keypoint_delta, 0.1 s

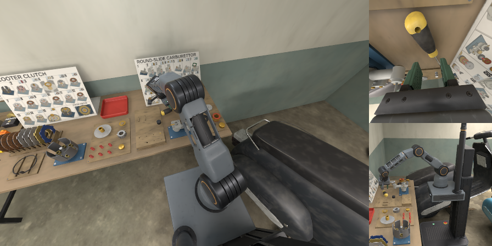R -88 588 590, 35 92 17, -40 -1 92, 42. Base. Head -17 54. Camera 650, 0 80 59, 100 0 0

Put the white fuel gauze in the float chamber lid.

R564489541459511483497511459 B500500500
